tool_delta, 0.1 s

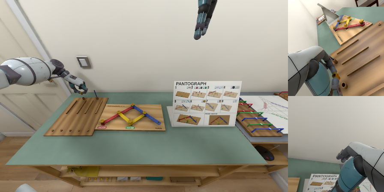R 208 42 433, 0 100 0, 45 0 89, 119, tips 21 -14 152, 30 130 154, 6 130 155. L -520 495 642, 0 100 2, -100 0 1, 3, tips 24 -40 133, 27 -72 136, 9 -55 79. Base. Camera 570, 0 63 77, 100 0 0

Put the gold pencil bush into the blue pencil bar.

R499500500500500500500t500500500i500500500m500500500 L522448475498503492497t501495498i501505497m500500501 B500500500
